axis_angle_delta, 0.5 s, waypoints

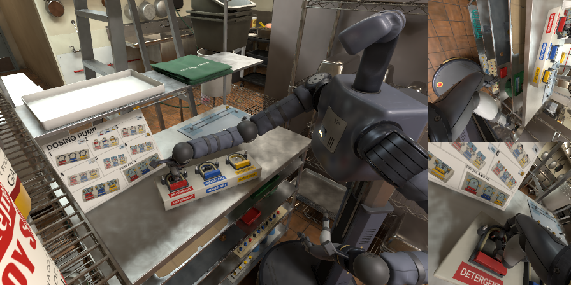R 662 -122 70, 0 -1 -100, 39 -92 1, 2, tips 18 34 106, 18 58 107, 7 45 63, -10 43 56, -22 42 51. L 193 176 102, -13 -99 -5, -51 3 86, 96, tips 15 12 123, 21 -106 124, 4 -106 125, -13 -107 122, -28 -104 102. Base. Camera 531 671 771, -4 -83 -56, -100 6 -1

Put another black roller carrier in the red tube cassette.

right position: 0.0 0.0 -0.7; gripper: 0.0; thumb: -0.1 0.0 0.0; index: 0.0 -0.1 0.0; middle: 0.0 0.0 0.0; ring: 0.0 0.0 0.0; little: 0.1 -0.1 0.1
left position: 0.0 0.0 0.0
base: 0.0 0.0 0.0
